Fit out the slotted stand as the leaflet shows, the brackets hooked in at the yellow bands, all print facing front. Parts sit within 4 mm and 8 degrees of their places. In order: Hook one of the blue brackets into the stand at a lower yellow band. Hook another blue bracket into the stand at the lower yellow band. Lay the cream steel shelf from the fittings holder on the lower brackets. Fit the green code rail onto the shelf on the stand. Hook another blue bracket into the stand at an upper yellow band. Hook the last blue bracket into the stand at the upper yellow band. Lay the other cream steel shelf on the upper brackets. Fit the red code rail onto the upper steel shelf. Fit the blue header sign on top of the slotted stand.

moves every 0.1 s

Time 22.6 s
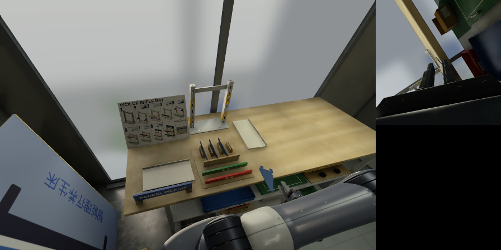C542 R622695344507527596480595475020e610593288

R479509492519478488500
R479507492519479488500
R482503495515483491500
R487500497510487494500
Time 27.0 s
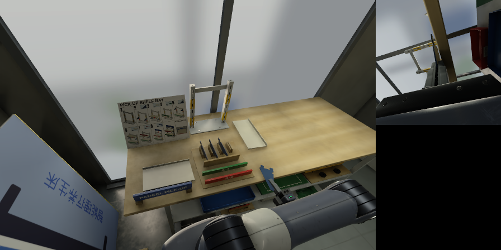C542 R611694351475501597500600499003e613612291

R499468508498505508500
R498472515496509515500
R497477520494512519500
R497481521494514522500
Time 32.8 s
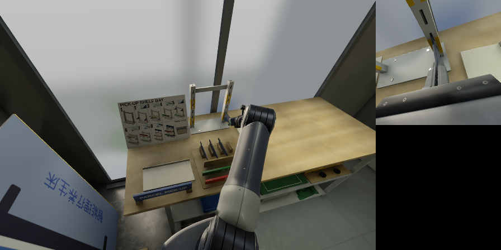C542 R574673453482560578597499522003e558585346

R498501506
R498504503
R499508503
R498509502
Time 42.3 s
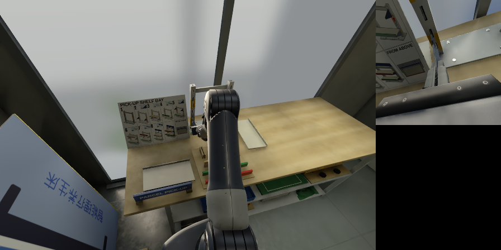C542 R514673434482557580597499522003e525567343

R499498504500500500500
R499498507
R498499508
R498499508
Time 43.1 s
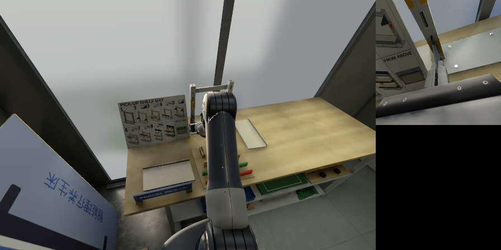C542 R513674441482557580598499522003e524570346

R500508500
R500506499
R500502499
hold
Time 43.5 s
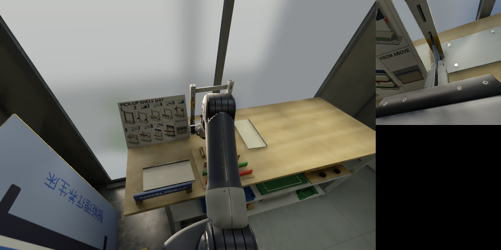C542 R513676441482557580598499522003e524572347

hold
R501501500500500500521
hold
hold
R500499498
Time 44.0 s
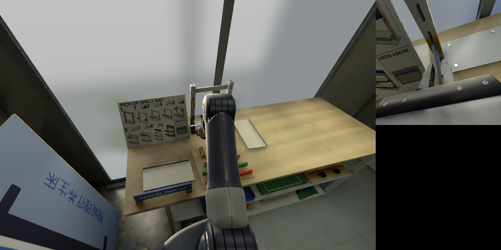C542 R513677441482557580598499522024e524573347

hold
R500499499
hold
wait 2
R503491487
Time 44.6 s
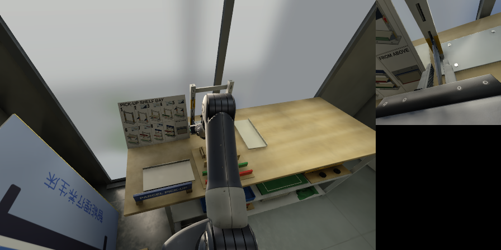C542 R513677441482557580598499522024e524573347

R506483476
R507478473500499500500
R505480475500496498500
R501482480502490496500
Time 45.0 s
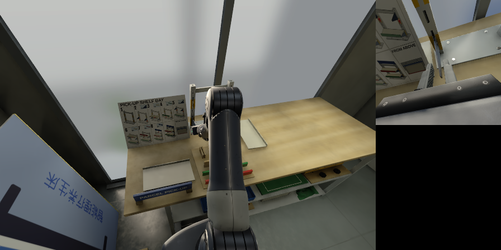C542 R515669430481557580597498525024e526563340

R496484484502484493500
R491488484501479491500
R486492481499477491500
R481497477497478491500
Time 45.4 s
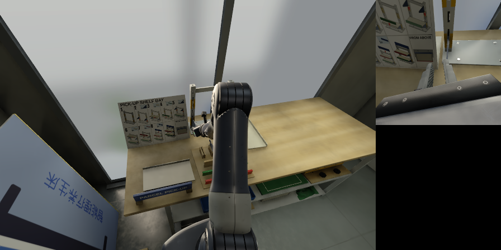C542 R511664423466560572585487551024e529557335

R477500474495478490500
R473502472493478489500
R471503470492479488500
R470503469493479487500
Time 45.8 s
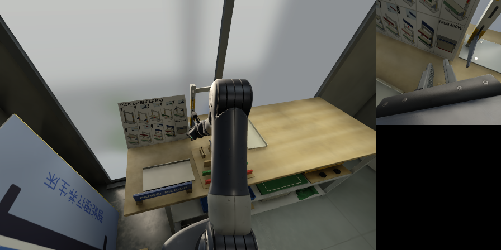C542 R500664411456572553561481577024e525553331

R470503469493478486500
R471503468492477486500
R472503467491477485500
R471504464490477483500
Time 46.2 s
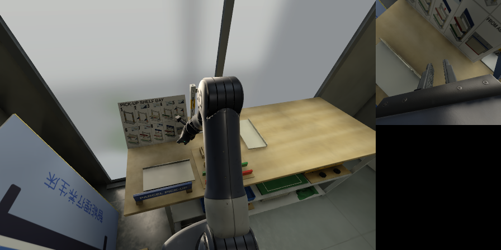C542 R486666398460587529527482594024e517550327

R471504463490477481500
R472503463490477478500
R474502464491478476500
R480502472494483479500
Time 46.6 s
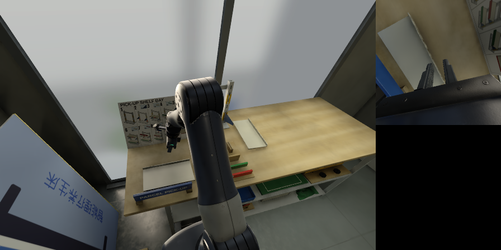C542 R474667382485599505490494599024e504550323

R486501481497488484500
R493500489498494491500
R499499496499498497500
hold
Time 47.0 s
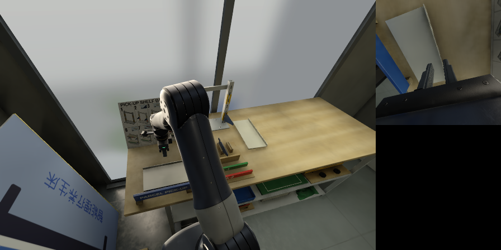C542 R470668377500600500478500598024e498551322

hold
R501513499
R501528500
R501536500
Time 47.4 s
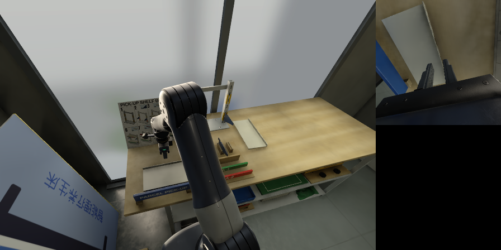C542 R470674377500600500478500598024e496554325

R501538500
R501535500
R501530500
R501524500
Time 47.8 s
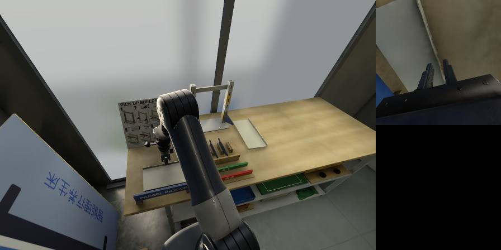C542 R470689377500600500478500598024e493563332

R501519500
R501510499
hold
hold
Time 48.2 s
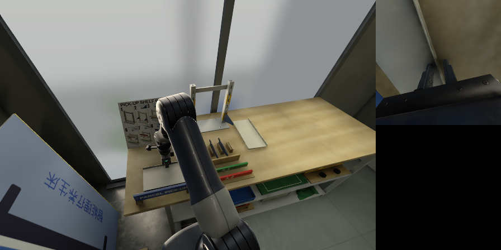C542 R470695377500600500478500598024e492566335

hold
R501499500500500500476
hold
hold
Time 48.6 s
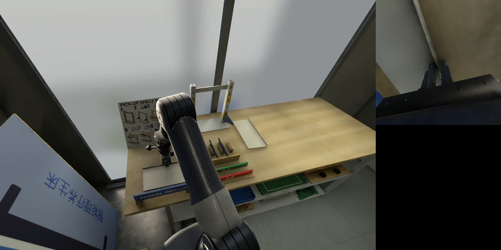C542 R470695377500600500478500598009e492566335

hold
hold
hold
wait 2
R501484499
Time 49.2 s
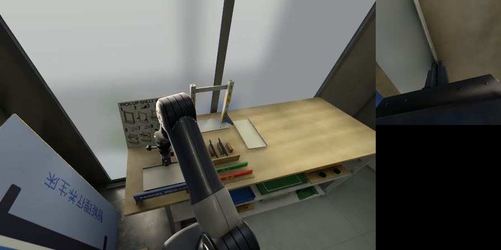C542 R470694377500600500478500598003e492566335

R502468500500498501500
R510459505500492501500
R519456511499485500500
R526461515499478500500
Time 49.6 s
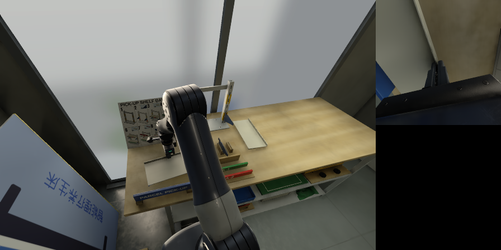C542 R475677381499600500462499593003e498557329

R530467517499473501500
R531474516499472501500
R530479514500472500500
R529484512501472500500
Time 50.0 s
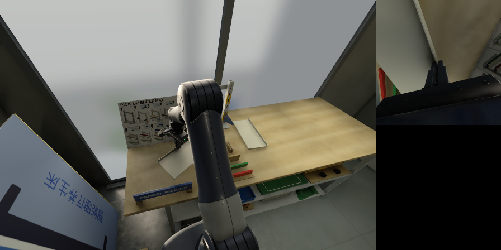C542 R489667388498600499427499568003e507552327

R528487511501472499500
R528489510501472499500
R527490510501472499500
R527492510501471498500
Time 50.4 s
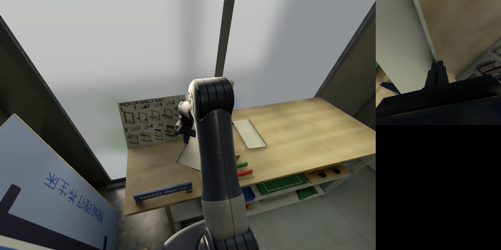C542 R501662392499600501405499531003e513551327

R527493510501471498500
R527494510501472498500
R527495510501472498500
R528495510501472499500
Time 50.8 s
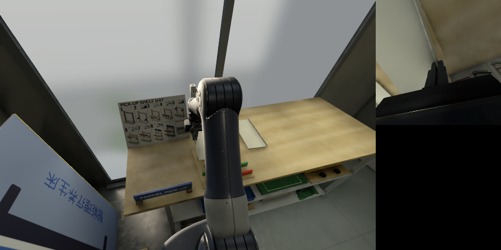C542 R512661397501600502401501487003e518551328

R528495511501472499500
R528496512501472498500
R528497512500472498500
R527497512500472499500
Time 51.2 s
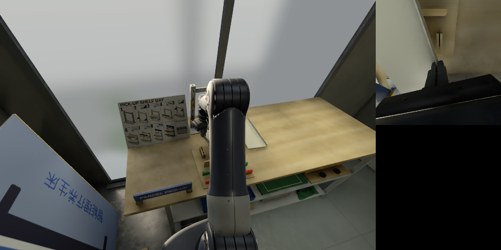C542 R525659402501600502416502446003e524553331

R526497513501472499500
R525498512501472499500
R524498512500472499500
R523499511500472499500
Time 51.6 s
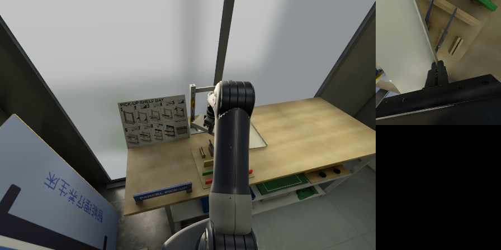C542 R536659408500600502446502416003e529556334

R522500511500471498500
R520501510500472498500
R520500512500472499500
R519501513500472499500
